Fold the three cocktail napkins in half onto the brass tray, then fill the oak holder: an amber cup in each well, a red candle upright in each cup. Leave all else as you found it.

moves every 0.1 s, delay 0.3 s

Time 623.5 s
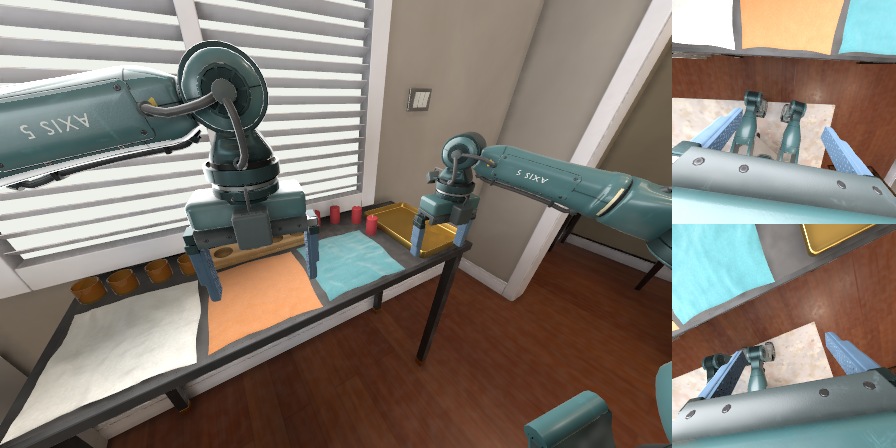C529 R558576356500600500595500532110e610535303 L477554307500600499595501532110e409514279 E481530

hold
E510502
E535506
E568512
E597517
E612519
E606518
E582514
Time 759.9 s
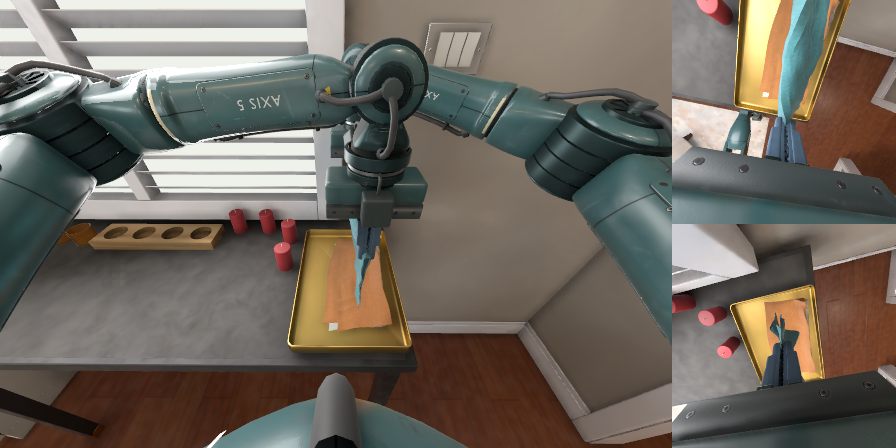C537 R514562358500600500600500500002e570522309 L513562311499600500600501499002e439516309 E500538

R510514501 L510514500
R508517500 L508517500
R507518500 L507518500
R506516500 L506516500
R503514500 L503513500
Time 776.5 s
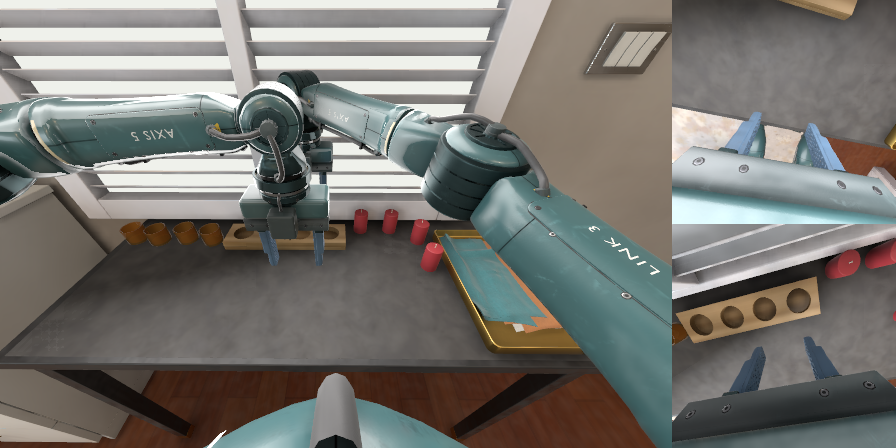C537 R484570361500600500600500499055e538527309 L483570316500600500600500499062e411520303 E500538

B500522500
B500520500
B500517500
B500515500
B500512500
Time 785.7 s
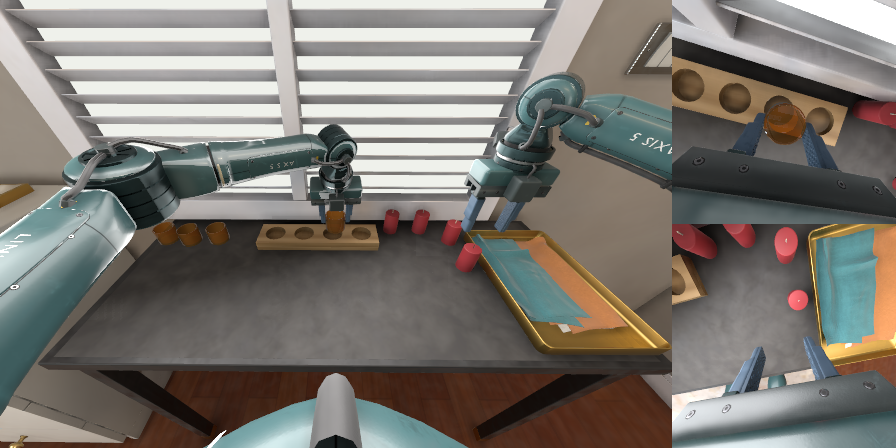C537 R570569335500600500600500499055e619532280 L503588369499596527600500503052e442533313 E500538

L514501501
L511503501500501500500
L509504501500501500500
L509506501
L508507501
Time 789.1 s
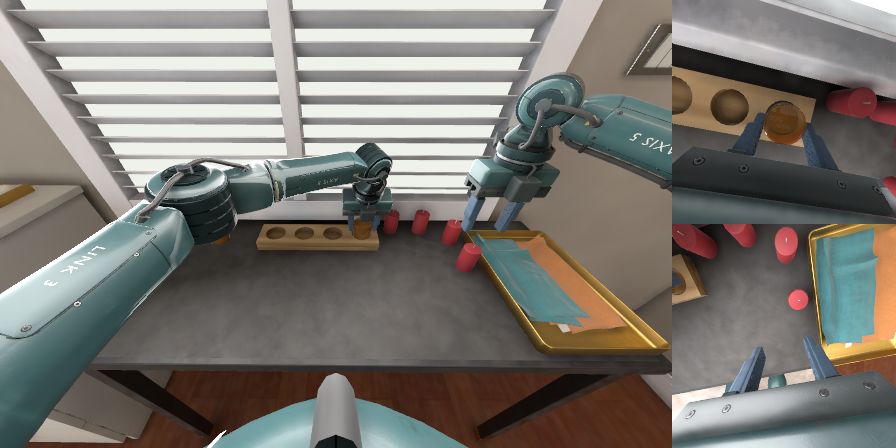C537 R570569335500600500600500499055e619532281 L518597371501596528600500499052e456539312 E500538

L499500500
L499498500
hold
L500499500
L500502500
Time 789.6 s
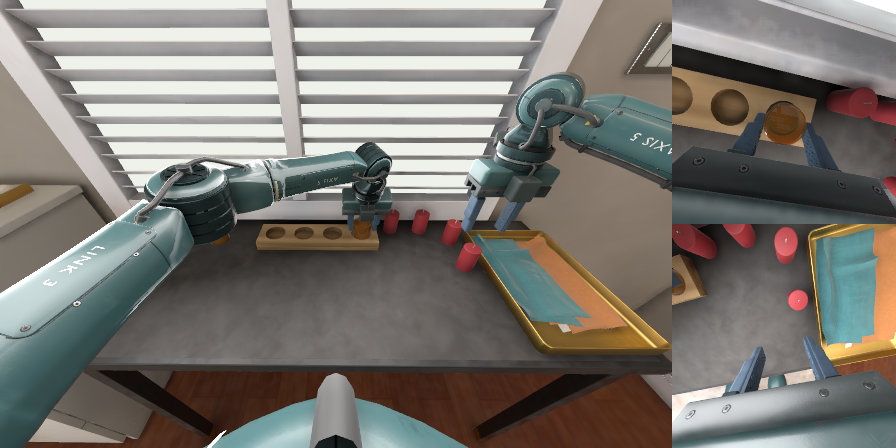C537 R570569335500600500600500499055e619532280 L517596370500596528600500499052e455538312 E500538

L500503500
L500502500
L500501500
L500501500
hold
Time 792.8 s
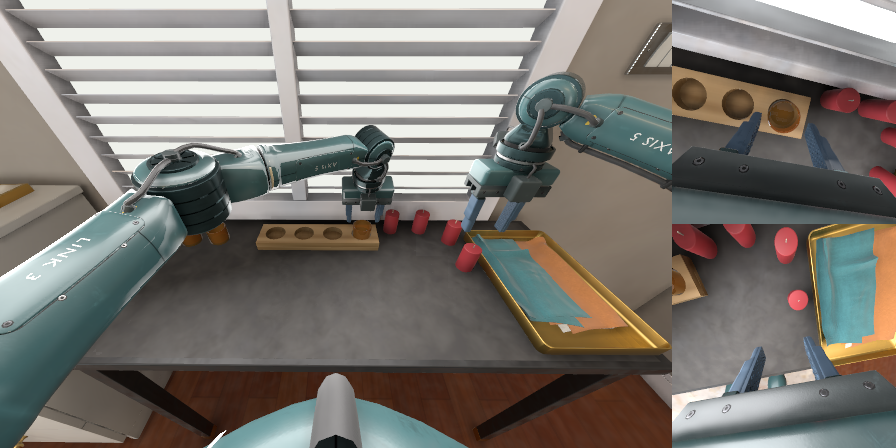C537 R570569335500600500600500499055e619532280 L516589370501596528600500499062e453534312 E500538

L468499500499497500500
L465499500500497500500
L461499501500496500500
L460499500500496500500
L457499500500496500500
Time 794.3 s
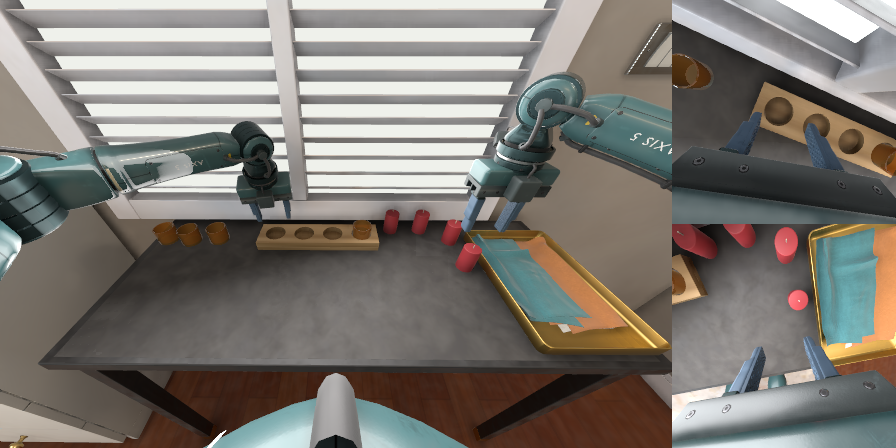C537 R570569335500600500600500499055e619532280 L454587370495596527598500519062e402533302 E500538

L465499500500496500500
L468499500500497501500
L472500500500497501500
L477500500500497500500
L482500500500498500500
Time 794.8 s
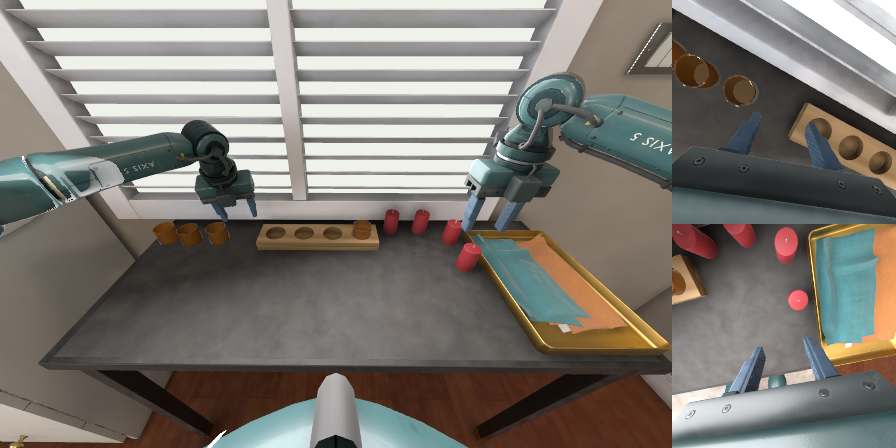C537 R570569335500600500600500499055e619532280 L432587370493596527596500527062e392534294 E500538

L485502501500498500500
L488505501
L489508502500498500500
L490509502
L491511502
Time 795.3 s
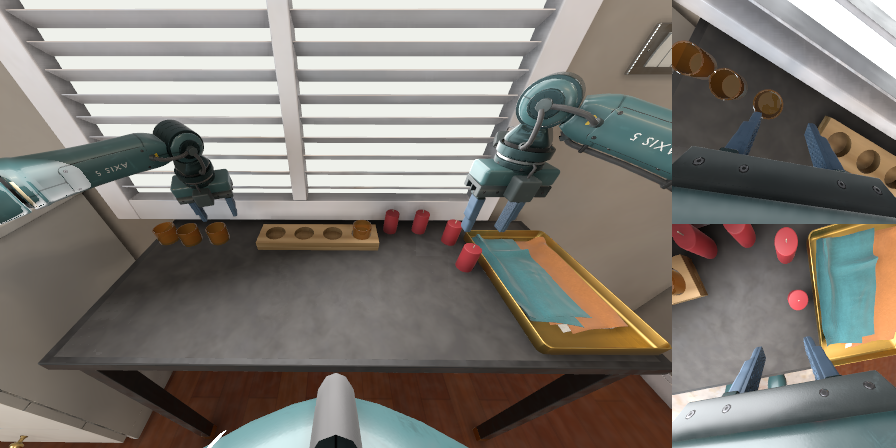C537 R570569335500600500600500499055e619532280 L423587371492596526595500530062e388535291 E500538

L492511502500499500500
L495509502
L497506502
L498503501
hold
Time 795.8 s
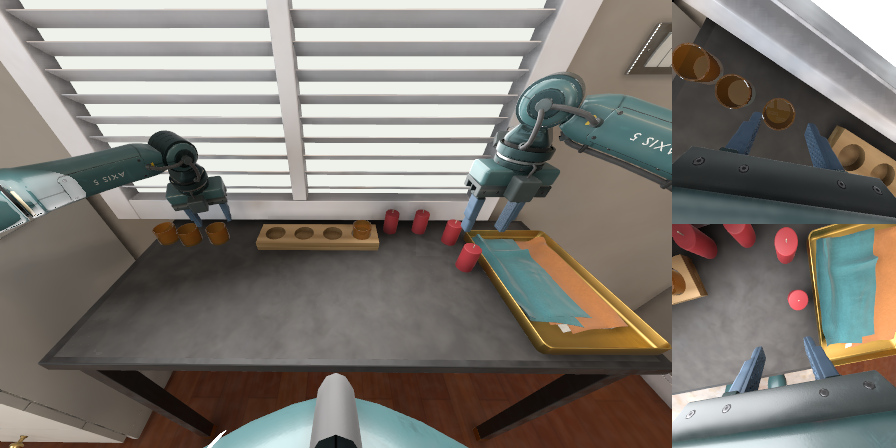C537 R570569335500600500600500499055e619532280 L418593372491596526595500533062e387537291 E500538

hold
hold
L500503500
L500507500
L499510500e500500500
L499511500
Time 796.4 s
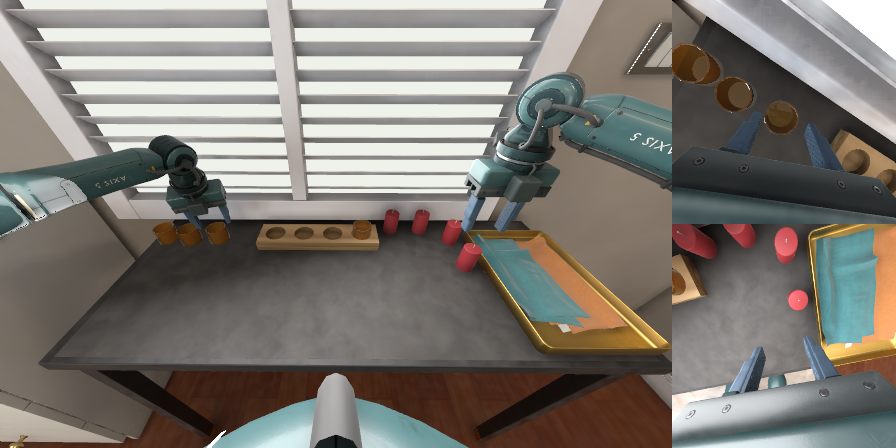C537 R570569335500600500600500499055e619532280 L417594372491596526595500533062e387538291 E500538

L499511500
L499512500
L499509501
L500507501
hold
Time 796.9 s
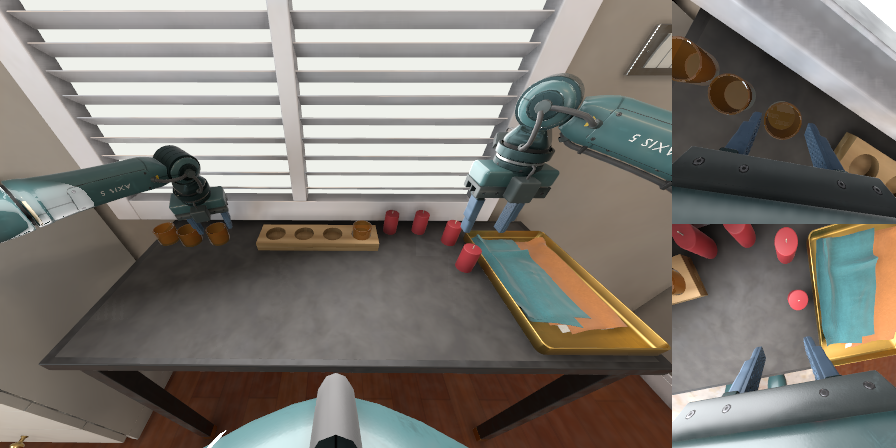C537 R570569335500600500600500499055e619532280 L416600372491596526595500533062e387539291 E500538

hold
hold
L500500500500499500495
hold
L500500500500500500495
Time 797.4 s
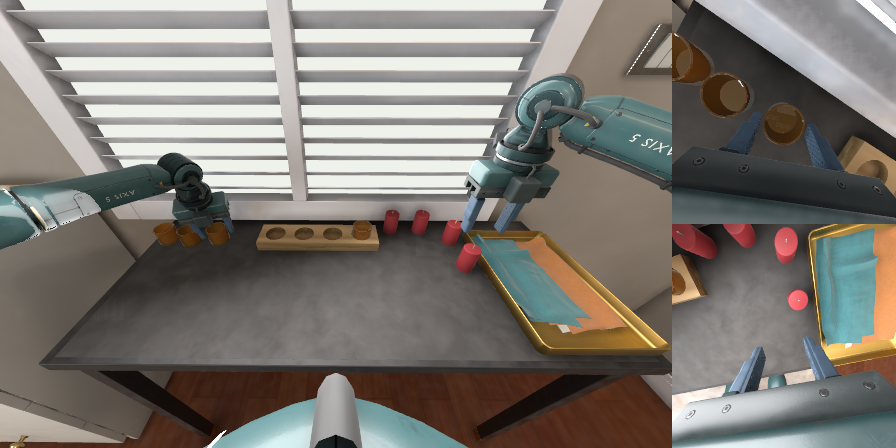C537 R570569335500600500600500499055e619532280 L416602372491596526594500533061e388540291 E500538

hold
L500500500500500500495
hold
hold
hold
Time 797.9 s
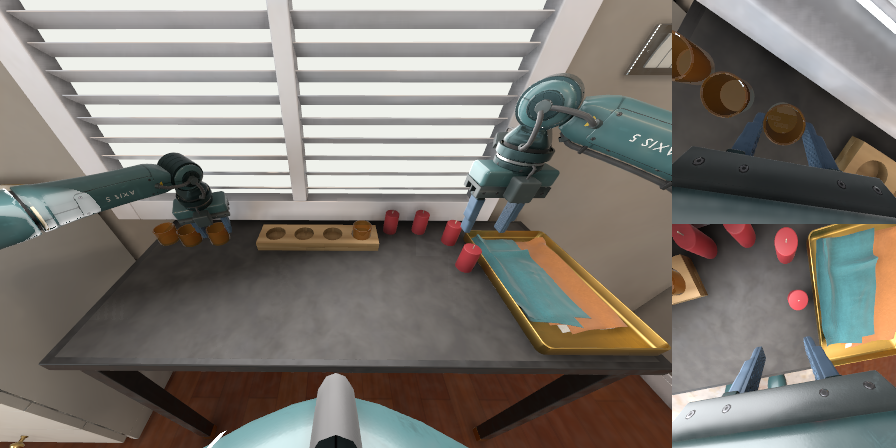C537 R570569335500600500600500499055e619532280 L416602372491596526594500533051e388540291 E500538

L500500500500500500495
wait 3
L500494499
L500487499
L501481499
L501479499
L501482499
L502487499
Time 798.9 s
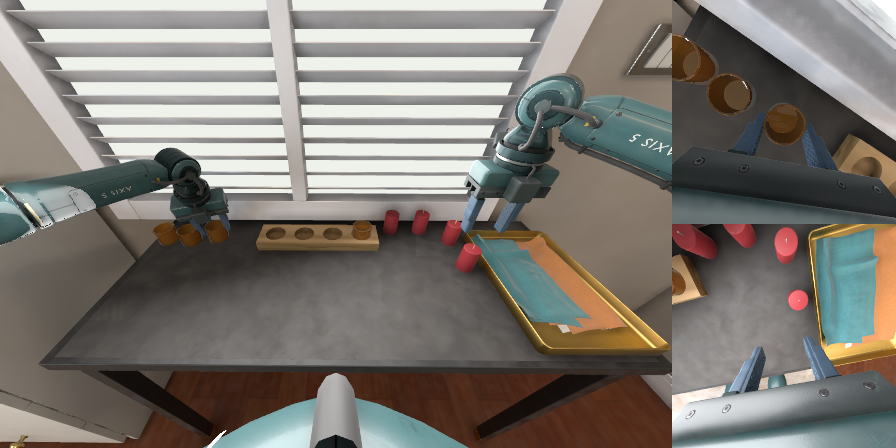C537 R570569335500600500600500499055e619532280 L417598372491596526594500533051e387538291 E500538

L505492500500501500500
L509495500
L514497499500502500500
L519498499500502500500
L525498499500503500500
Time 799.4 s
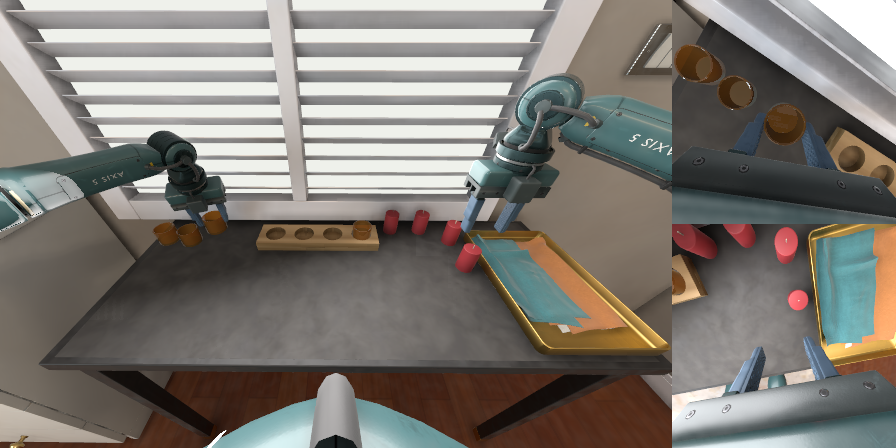C537 R570569335500600500600500499055e619532280 L420591371491596526595500532051e388536291 E500538

L529498500500504500500
L534498500500504500500
L537499499500505500500
L540499498500506500500
L541499499500505500500e520496514
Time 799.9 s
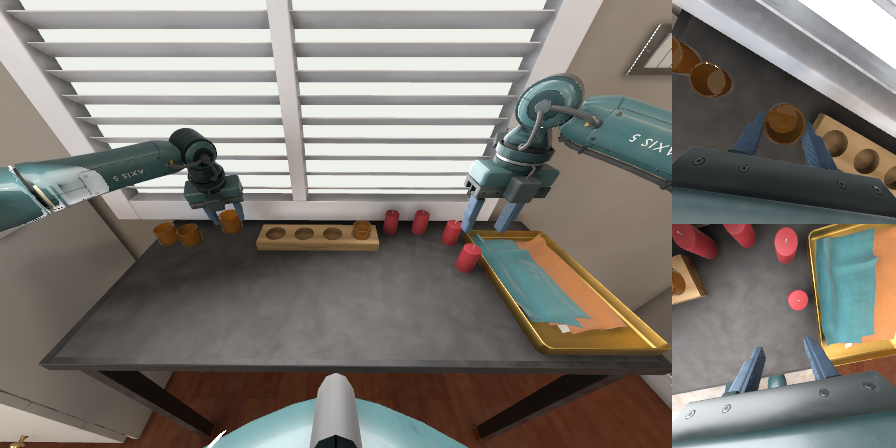C537 R570569335500600500600500499055e619532280 L433590371493596527596500527051e393535295 E500538

L542499499500505500500e523495515
L543499499500506500500
L544498499500506500500
L543498499500506500500
L542499499500505500500
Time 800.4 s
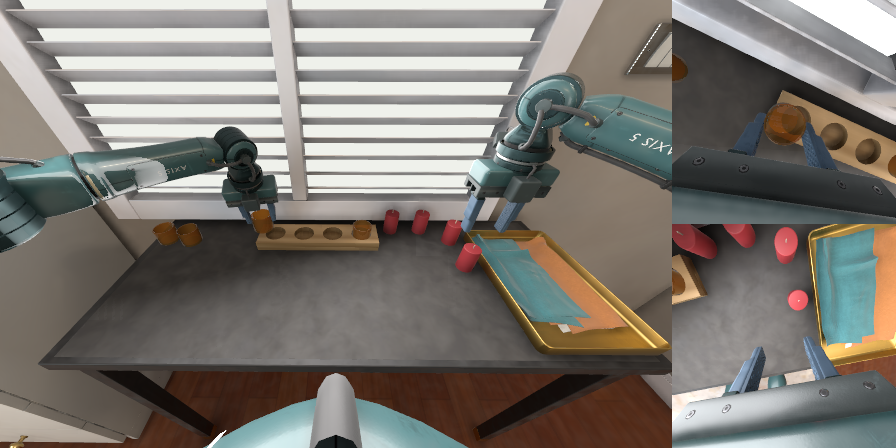C537 R570569335500600500600500499055e619532280 L455589371495596527599500516051e404533303 E500538

L540499500500505499500
L538499500500505499500
L535500500500505500500
L531500499500504500500
L527499499500503500500
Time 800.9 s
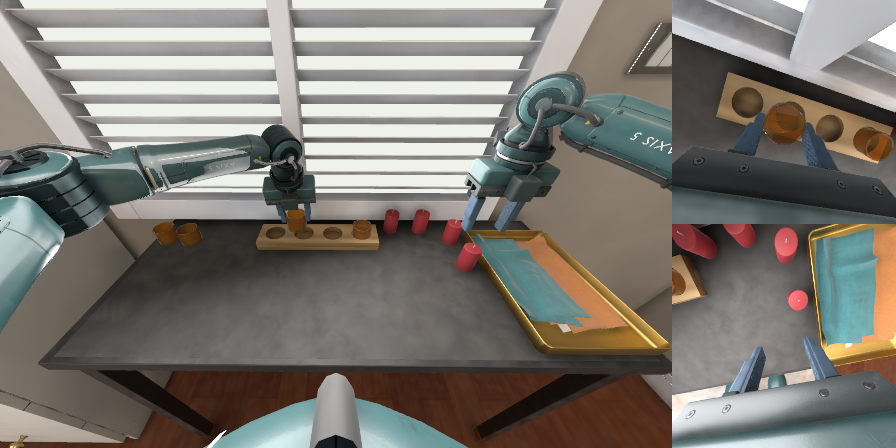C537 R570568335500600500600500499055e619532280 L477589370498596527600500507051e419533309 E500538

L522499500501503500500
L518500500
L513502500500501500500
L510503500500501500500
L509504500
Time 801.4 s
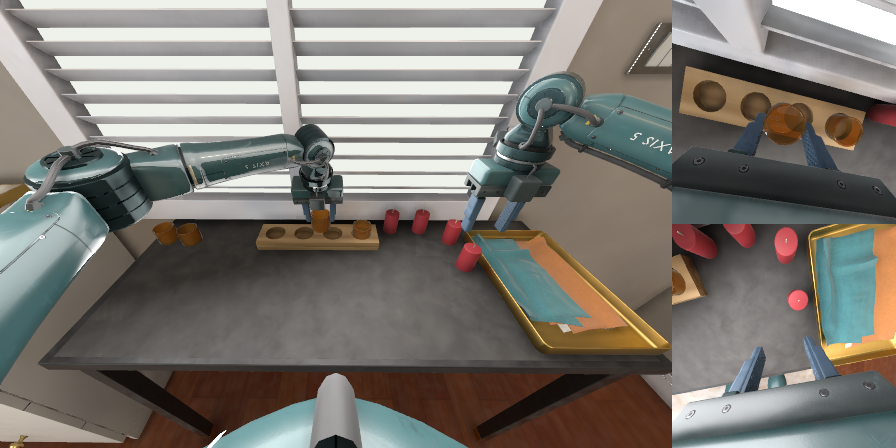C537 R570568335500600500600500499055e619532280 L492589370500596528600500501051e429533312 E500538

L508505501500501500500
L507506502
L506506501
L504505501
L502504501
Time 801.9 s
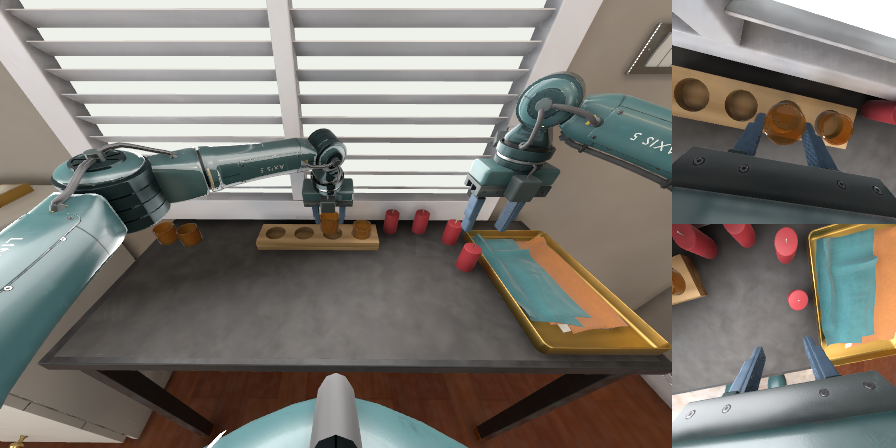C537 R570568335500600500600500499055e619532280 L496592370500596527600500499051e434535313 E500538

L501502500
hold
hold
hold
L500501500
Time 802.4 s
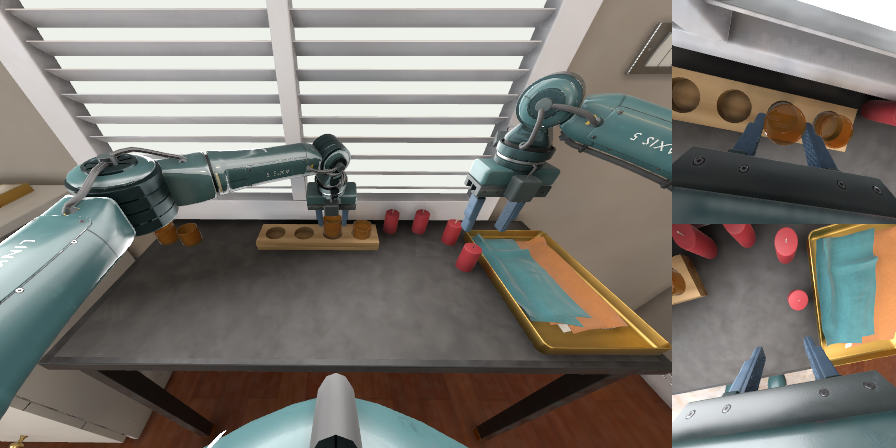C537 R570568335500600500600500499055e619532280 L497593371500596528600500499051e435536313 E500538

L500503500
L500505501
L500506501
L500506500
L500505500
L500504500
L500503500
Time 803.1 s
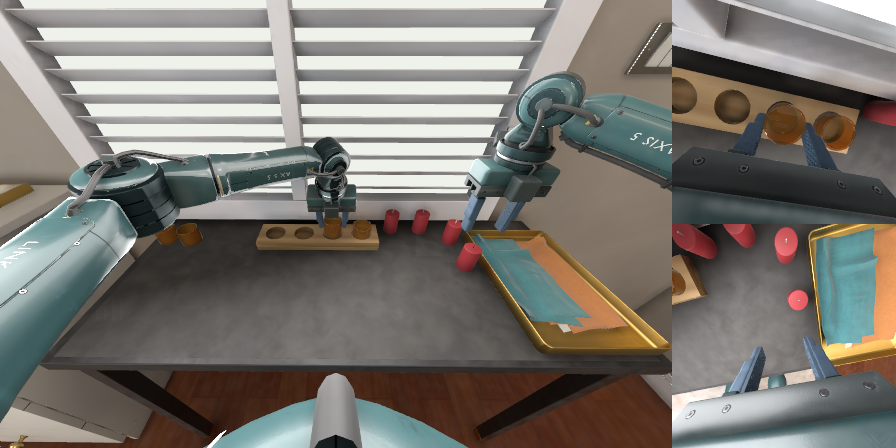C537 R570568335500600500600500499055e619532280 L497596371500596528600500499051e435537313 E500538

hold
hold
hold
L500502500
L500504500
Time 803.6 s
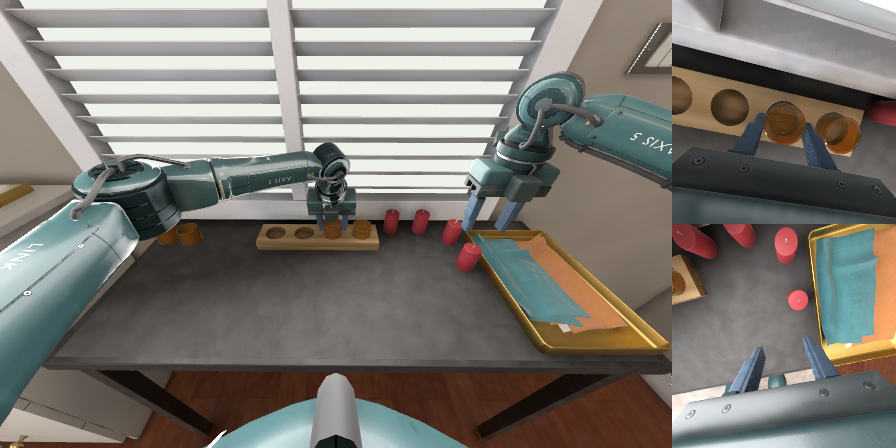C537 R570568335500600500600500499055e619532280 L497597371500596528600500499051e435538313 E500538

L500505500
L500504500
hold
hold
L500501500500500500510
hold
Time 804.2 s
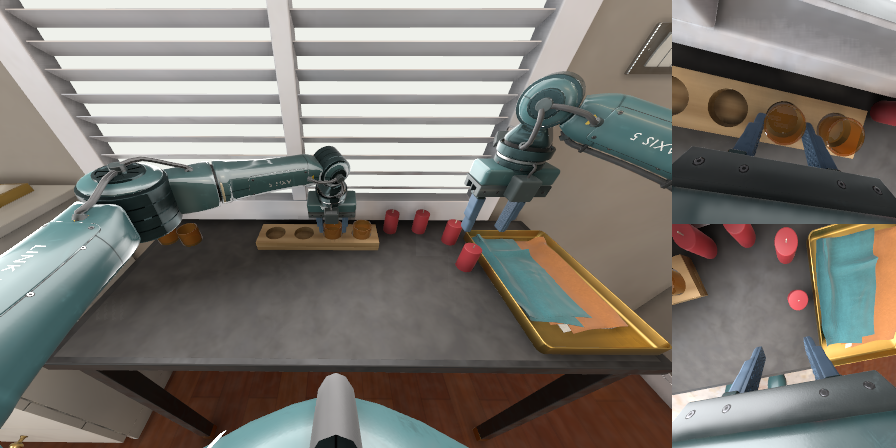C537 R570568335500600500600500499055e619532281 L497599371500596528600500499051e435539313 E500538

hold
hold
L500497500
L500493500
L500487499
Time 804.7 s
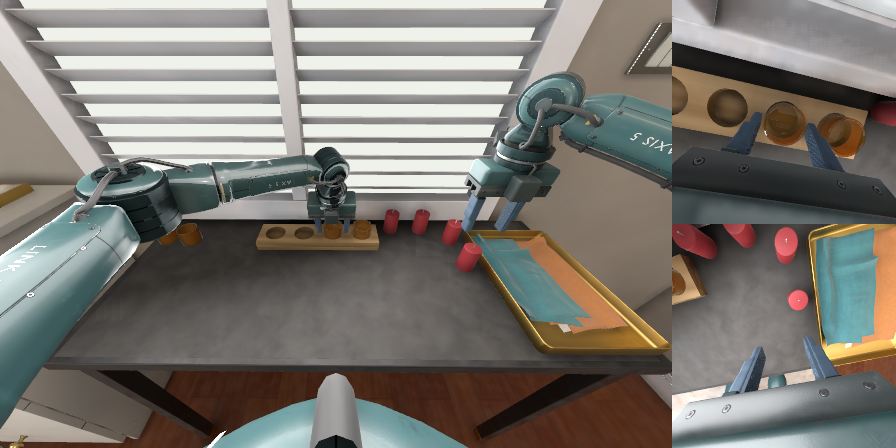C537 R570568335500600500600500499055e619532280 L497599371500596528600500499061e435539313 E500538

L500481499
L500480499
L500483499
L500489499
hold
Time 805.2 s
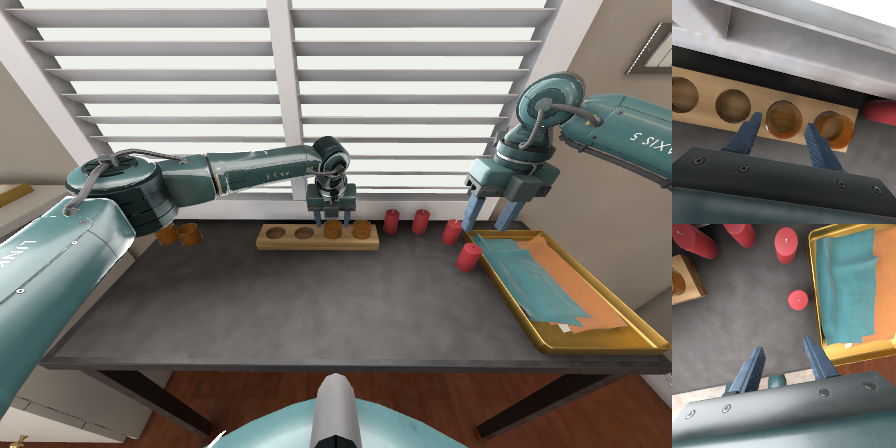C537 R570568335500600500600500499055e619532281 L497592370500596528600500499061e435535313 E500538

L500499500
hold
hold
L492500500500499500500
L483500500500497500500
L475499500500496500500
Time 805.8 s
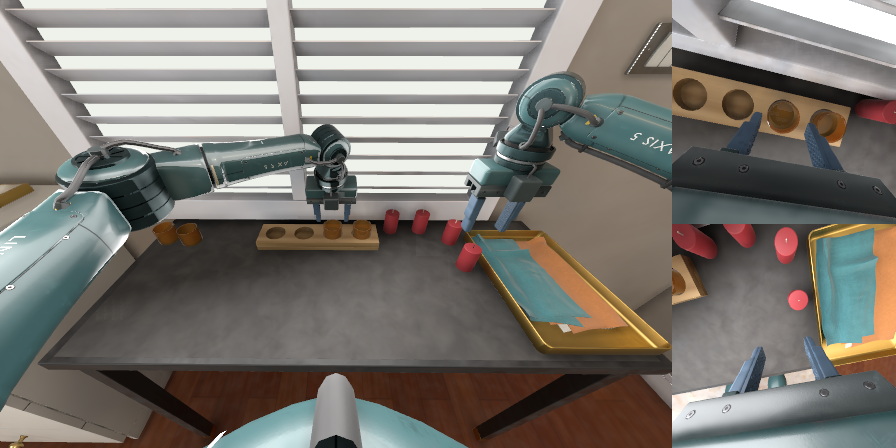C537 R570568335500600500600500499055e619532280 L497589370500596528600500499061e435534313 E500538

L472499500500495500500
L468499500500494500500
L464499500499494500500
L461499500499493500500
L459499500500493500500
